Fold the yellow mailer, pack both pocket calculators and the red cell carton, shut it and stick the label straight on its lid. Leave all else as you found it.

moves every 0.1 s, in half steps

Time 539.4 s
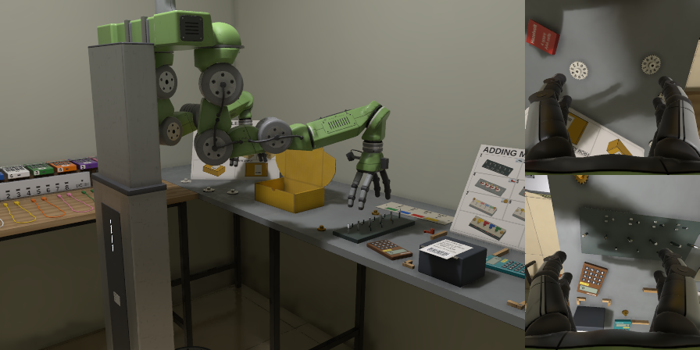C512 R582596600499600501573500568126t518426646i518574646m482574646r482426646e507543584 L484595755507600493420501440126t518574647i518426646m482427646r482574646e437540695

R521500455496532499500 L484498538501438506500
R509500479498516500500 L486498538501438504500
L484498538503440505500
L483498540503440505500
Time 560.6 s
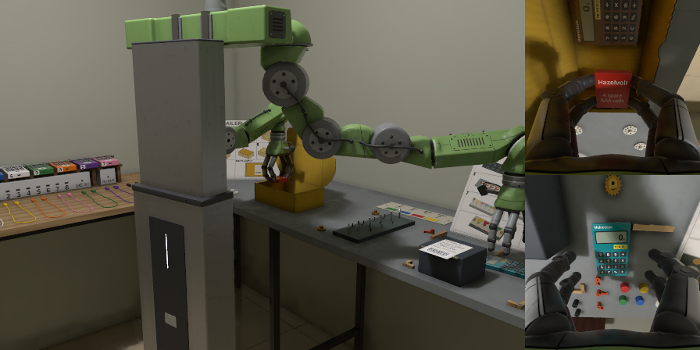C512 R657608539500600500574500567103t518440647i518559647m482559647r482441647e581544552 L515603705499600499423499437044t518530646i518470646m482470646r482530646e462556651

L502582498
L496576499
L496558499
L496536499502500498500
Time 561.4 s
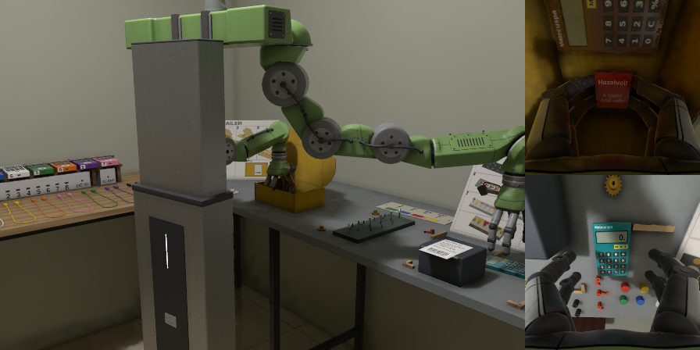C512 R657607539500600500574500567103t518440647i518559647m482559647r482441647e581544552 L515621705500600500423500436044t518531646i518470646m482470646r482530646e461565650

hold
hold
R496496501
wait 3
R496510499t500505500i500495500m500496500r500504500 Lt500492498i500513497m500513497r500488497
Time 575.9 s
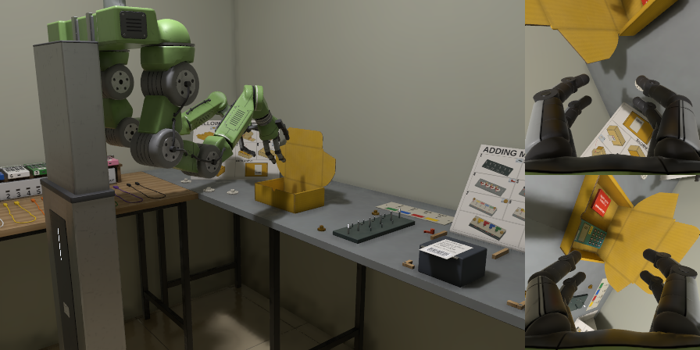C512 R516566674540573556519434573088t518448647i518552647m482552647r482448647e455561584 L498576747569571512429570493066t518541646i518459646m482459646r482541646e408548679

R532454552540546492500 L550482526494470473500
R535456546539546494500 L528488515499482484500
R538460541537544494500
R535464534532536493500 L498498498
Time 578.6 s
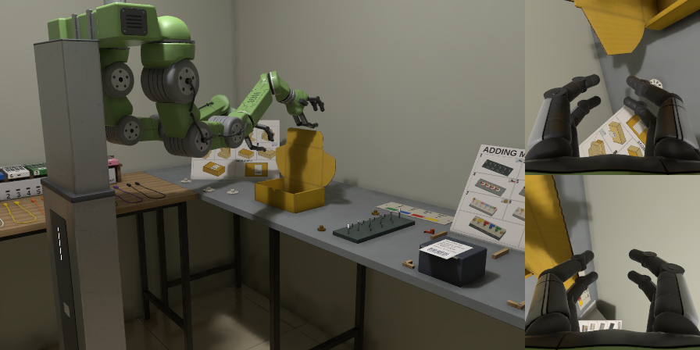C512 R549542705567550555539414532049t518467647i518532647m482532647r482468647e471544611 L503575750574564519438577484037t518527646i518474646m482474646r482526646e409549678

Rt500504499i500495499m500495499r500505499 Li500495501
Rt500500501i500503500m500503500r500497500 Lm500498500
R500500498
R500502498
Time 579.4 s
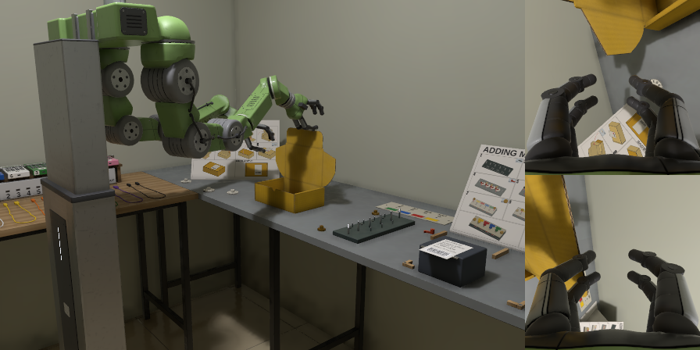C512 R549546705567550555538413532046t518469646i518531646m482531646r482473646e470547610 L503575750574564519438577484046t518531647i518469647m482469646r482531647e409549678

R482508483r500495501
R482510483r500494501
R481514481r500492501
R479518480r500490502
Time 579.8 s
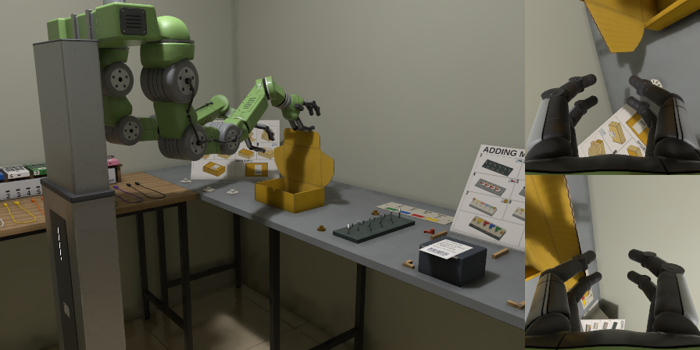C512 R545546702567549555538413531045t518470646i518531646m482531646r482475645e467549607 L503575750574564519438577484046t518531647i518469647m482469646r482531647e409549678

R477526480r500489502
R477532480t500498501r500487502
R481542481r500485502
R484550485t500495501r500482502
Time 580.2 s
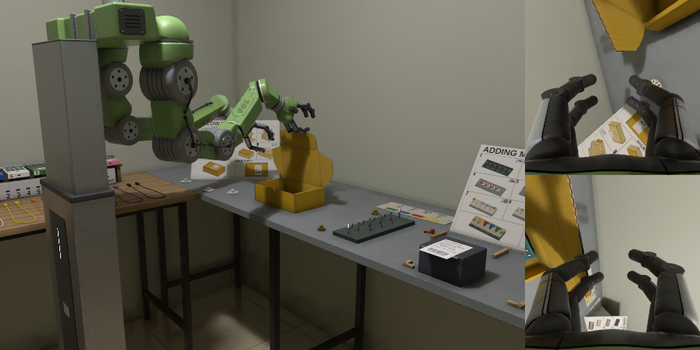C512 R539548697567549556538413531041t518474646i518531646m482531646r482479645e464553603 L502575749574564519438577484046t518531647i518469647m482469646r482531647e409549678

R490558488t500493502r500479503
R493566491t500491502r500476503
R497558493t500492502r500476503
R497540493t500499500r500483501
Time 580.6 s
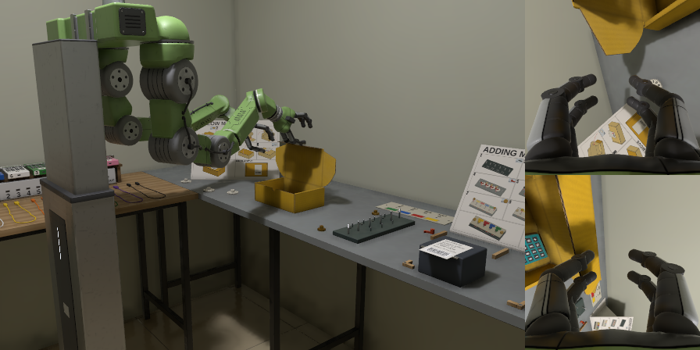C512 R537557696567550555539414532048t518467647i518531646m482531646r482466647e461558599 L503575750574564519438577484046t518531647i518469647m482469646r482531647e409549678

R495528493500500502500t500502499r500490500
R495522495495500505500t500503499r500495500
R500526498490500515500r500498500
R508528503484500522500r500499500
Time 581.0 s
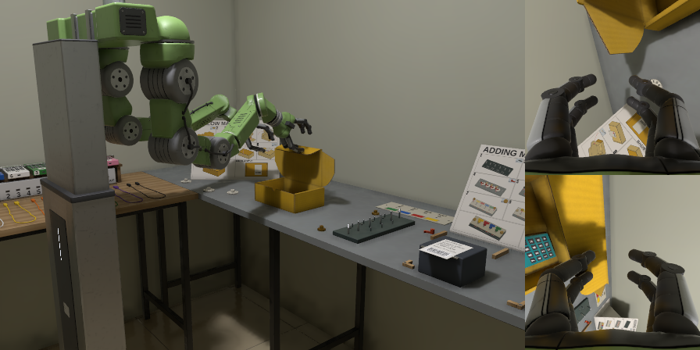C512 R537563695565554553542416534047t518468647i518531646m482531646r482460647e462557600 L503575749574564519438577484046t518531647i518469647m482469646r482531647e409549678

R509528506482500523500r500500501
R509524506485500520500r500499501
R508520503487500518500r500498501
R504514501490500515500r500497500
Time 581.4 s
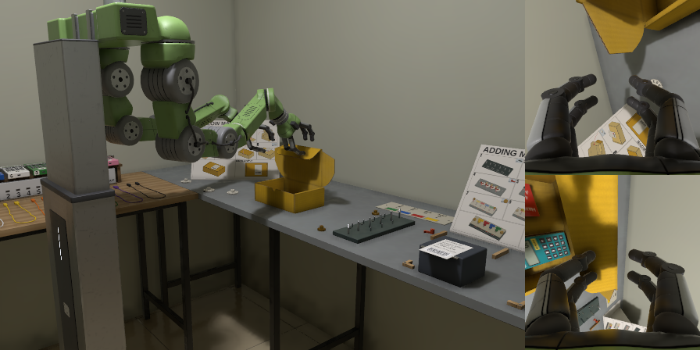C512 R538568696556569545554428544046t518469647i518531646m482531646r482467647e467550606 L503575750574564519438577484046t518531647i518469647m482469646r482531647e409549678

R488494488500500502500r500497500
R474476475510500489500r500496501
R471472469510498487500
R480480462508494489500r500497501
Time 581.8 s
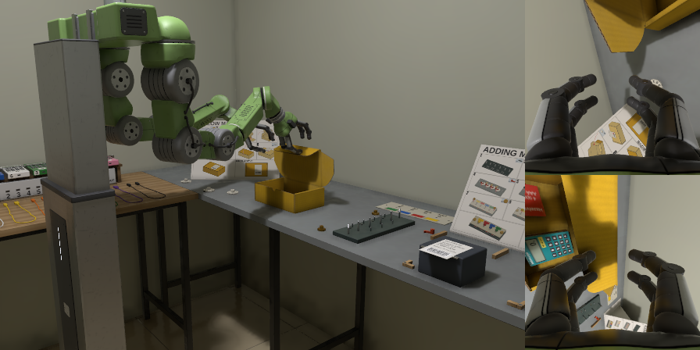C512 R535565693557568546553427543046t518469646i518531646m482531646r482467647e463553602 L503575750574564519438577484046t518531647i518469647m482469646r482531647e409549678

R508496449507484493500
R537508435505472497500r500499500
R564518419502462498500
R583526410502458498500r500499500
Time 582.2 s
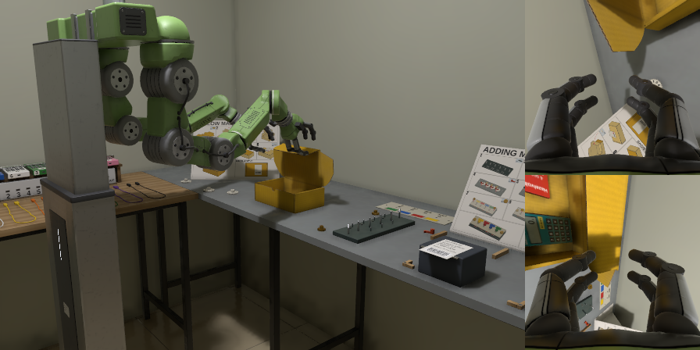C512 R541566680549565559542424550045t518470646i518531646m482531646r482468647e465558590 L503575750574564519438577484046t518531647i518469647m482469646r482531647e409549678

R595528414502462498500r500499500
R599524425500468498500r500502499
R596520443500480500500
R592518460500492500500r500502500
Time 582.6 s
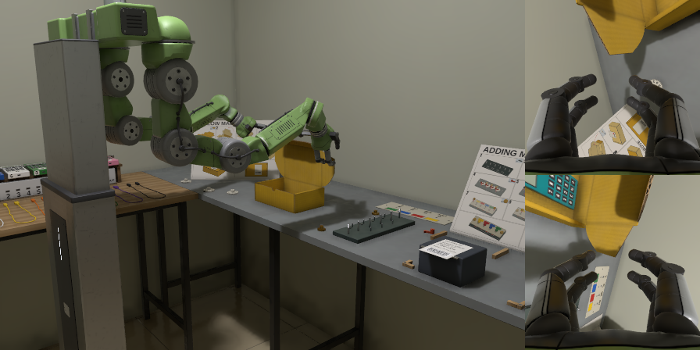C512 R562573666534564569529424558046t518469647i518531646m482531646r482468646e478557585 L503575749574564519438577484046t518531647i518469647m482469646r482531647e409549678

R573514473
R552510482500500498500
R526504490
hold
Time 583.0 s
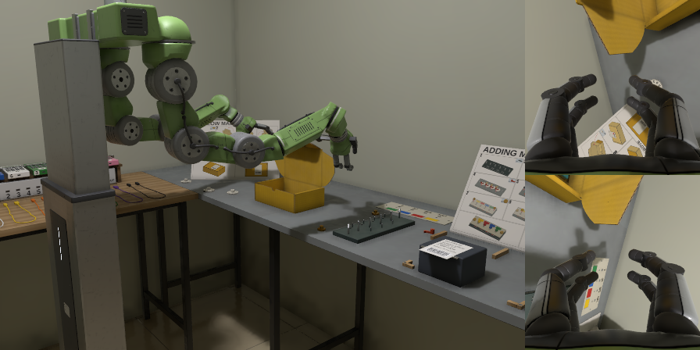C512 R574575662533564569528423558046t518469647i518531646m482531646r482469647e486554585 L503575749574564519438577484046t518531647i518469647m482469646r482531647e409549678

hold
hold
hold
hold
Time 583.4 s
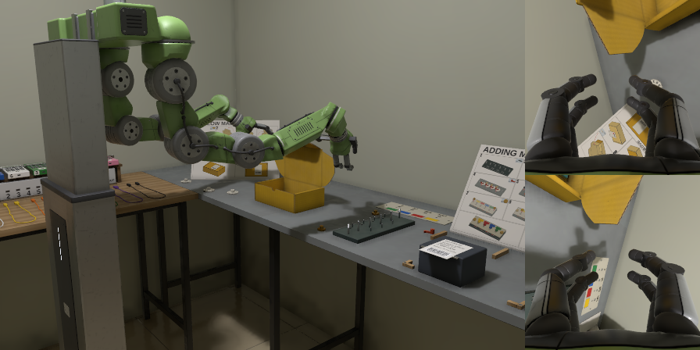C512 R574575662533564569528423558046t518469647i518531646m482531646r482469647e486554585 L503575749574564519438577484046t518531647i518469647m482469646r482531647e409549678

R498498502
hold
hold
R496500499
hold
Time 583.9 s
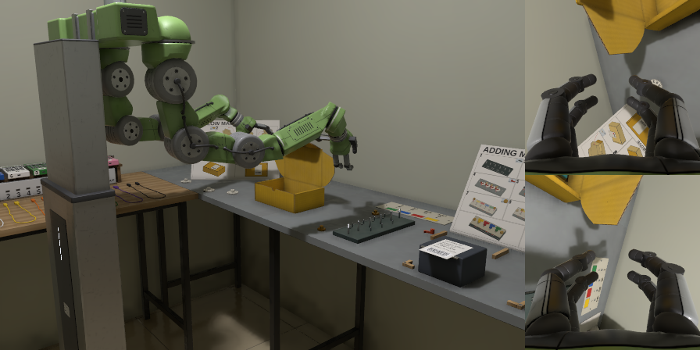C512 R574575662533564569528423558046t518469647i518531646m482531646r482469647e486554585 L503575749574564519438577484046t518531647i518469647m482469646r482531647e409549678

hold
R507498517 L518498503
R514500539 L539500506
R518500554 L556502505
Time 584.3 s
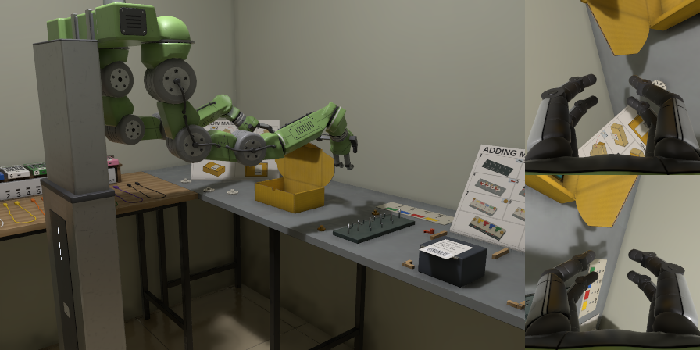C512 R575575665533564569528423558046t518469647i518531646m482531646r482469647e488552588 L506575750574564519438577484046t518531647i518469647m482469646r482531647e412547680

R515502557 L559502499
R506500550 L547498495
R496498536 L532498489
R483496518 L512496478
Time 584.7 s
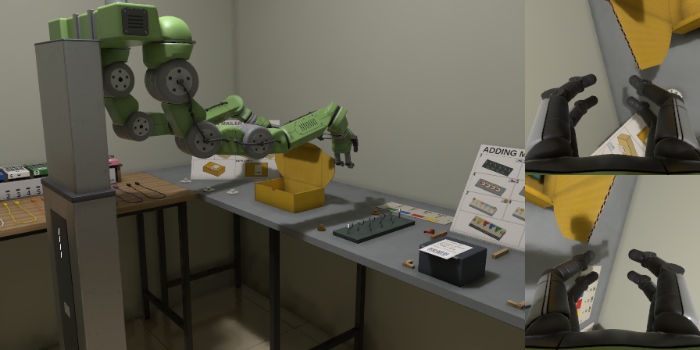C512 R578576677533564569528424558046t518469647i518531646m482531646r482469647e491549594 L517576751574565519437576484046t518531647i518469647m482469646r482531647e418544682

R471496505 L497498469
R468498497 L489498470
R473500492 L486500475
R477500492 L487502478
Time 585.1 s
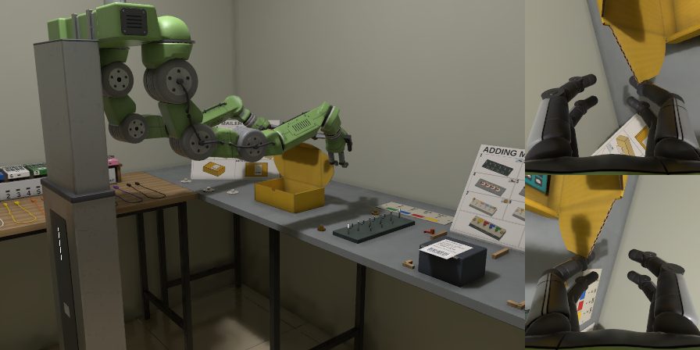C512 R572576678534564569528423558046t518469647i518531646m482531646r482469647e487551592 L517576745574564519438577484046t518531647i518469647m482469646r482531647e416546678

R475502494 L490500476
R468502495 L489500470t501500499
R464502496 L490502464
R462504500t501502500 L492504462
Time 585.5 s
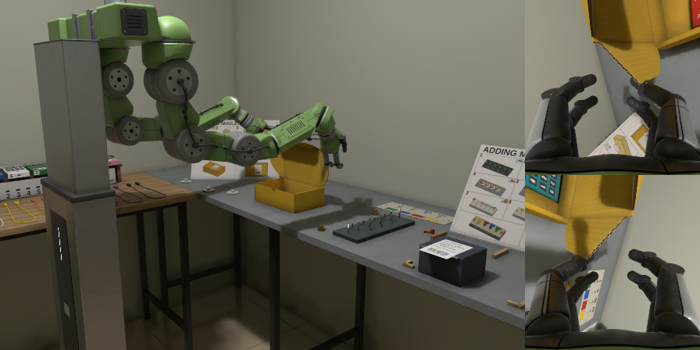C512 R566576675534564569527423558047t518468646i518531646m482531646r482469647e483554590 L514576740574565519437576485047t518532646i518469647m482469646r482531647e413549674

R465504504 L496504465t501498500
R477504504 L500504478
hold
hold
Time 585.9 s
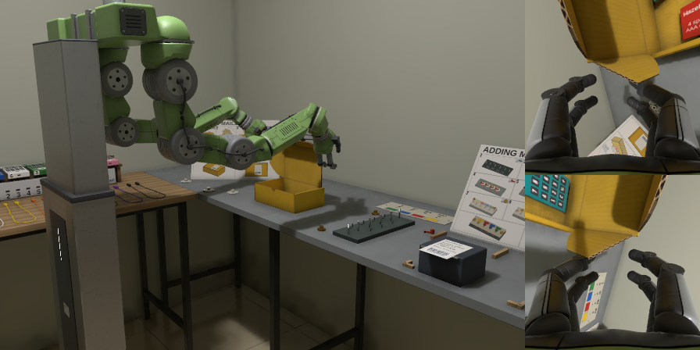C512 R562577675534564569527423558046t518470646i518531646m482531646r482469647e480556589 L513576735574565519437576485045t519530646i518469647m482469646r482531647e412551671

L500500498t500500501
R496500499 L499500496
R481502495505500497500 L491500480501500494500
R465502490509502497500 L485502465501498492500t500501500
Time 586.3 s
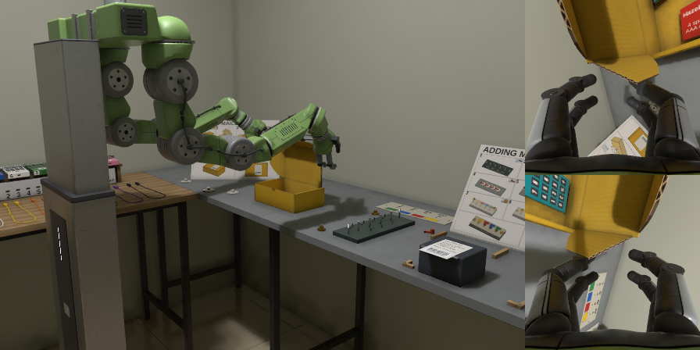C512 R561577675534564569527423558045t518470646i518531646m482531646r482469647e478557588 L513576735574564519438577485045t519530647i518469647m482469646r482531647e410552670

R464506494506510513500 L489506466488490498500
R473508502501520529500t501499501 L498508473473480506500t499501500
R483512507504526535500 L503510480465474504500
R485516508510530538500 L503514482462470498500
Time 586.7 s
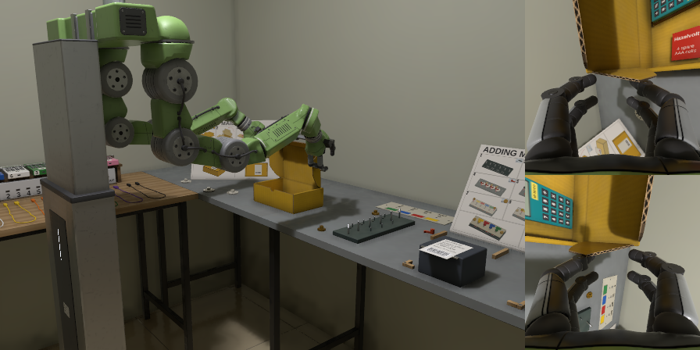C512 R555579675532567567546427550046t519469647i518531646m482531646r482469647e475557588 L511578728572567518441573465046t518531647i518469647m482469646r482531647e410552667

R483512507517532535500 L503514482461468492500
R481510507521534532500t500499500 L501512480463466488500
R483510507522534528500 L501510480468466487500t501501500
R485508508521530522500 L503508484474470488500
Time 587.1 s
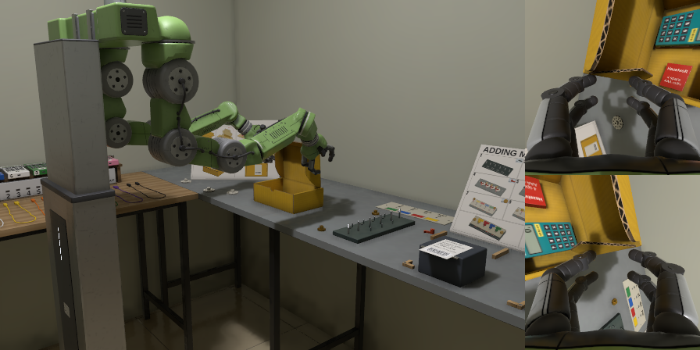C512 R552582676532566568570436530045t519470647i518531646m482531646r482469647e472558587 L512581725573566517456564437045t517530647i518469647m482469646r482531647e408552664

R491504507514520514500 L504504490483480491500
R498500502505508505500t500498500 L503500496495494495500
R505494495498494489500 L497492506510508500500t501501501
R512486488491482478500t500498499 L492486515524516502500
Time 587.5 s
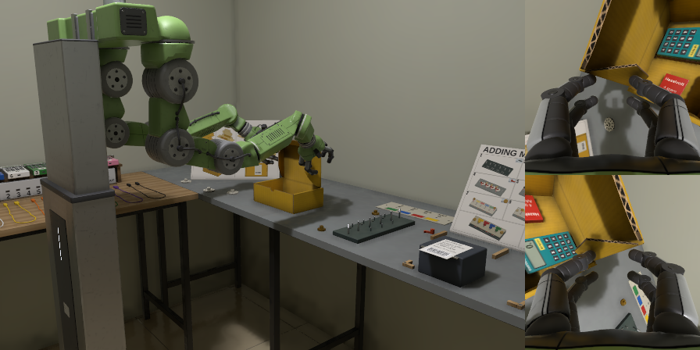C512 R551582677535563569576438518046t519469647i518531646m482531646r482469647e471559586 L513582724575564519466562429046t518531647i518469647m482469646r482531647e407553663

R515482484488478474500 L489482516528520502500
R515480484488476472500 L489482516530524505500
R516478488489472466500 L493476521536528504500
R522474491488468460500t500501500 L496474524542532503500t500500499
